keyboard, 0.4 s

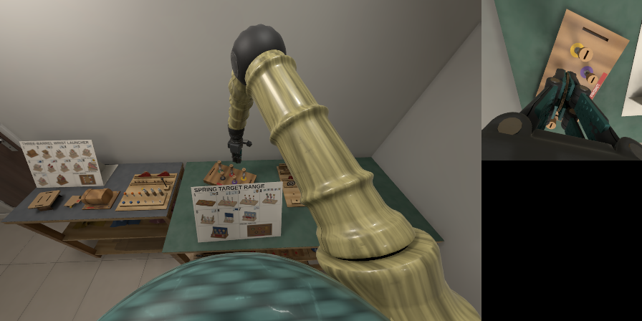R -23 696 695, 0 100 0, -29 0 -96, 2. Base. Camera 1664, 0 71 70, 100 0 0

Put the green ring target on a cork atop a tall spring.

> a86 r5 w18 e4 x2
